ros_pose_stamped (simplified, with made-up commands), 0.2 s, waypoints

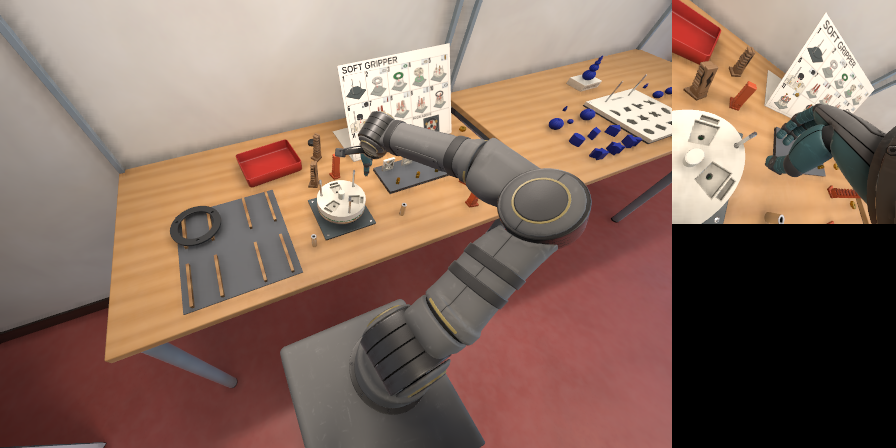R 513 -167 140, 0 -1 -100, 88 -47 0, 27, tips 12 19 104, 18 59 105, 3 59 105. Base. Camera 8 130 664, 55 -22 -80, -38 -93 0
pose: {position: {x: 0.5131, y: -0.1666, z: 0.1400}, orientation: {x: 0.858, y: 0.514, z: -0.003, w: 0.004}}
gripper: {position: 0.0274}
thumb: {thumb_x: 0.0124, thumb_y: 0.0193, thumb_z: 0.1040}
index: {index_x: 0.0176, index_y: 0.0595, index_z: 0.1051}
middle: {middle_x: 0.0032, middle_y: 0.0592, middle_z: 0.1051}
base: {forward: 0.0000, left: 0.0000, turn_left: 0.000}

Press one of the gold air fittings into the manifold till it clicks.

pose: {position: {x: 0.5207, y: -0.2190, z: 0.1104}, orientation: {x: 0.860, y: 0.511, z: -0.002, w: 0.005}}
gripper: {position: 0.0276}
thumb: {thumb_x: 0.0123, thumb_y: 0.0195, thumb_z: 0.1040}
index: {index_x: 0.0175, index_y: 0.0597, index_z: 0.1051}
middle: {middle_x: 0.0032, middle_y: 0.0586, middle_z: 0.1051}
base: {forward: 0.0000, left: 0.0003, turn_left: 0.000}
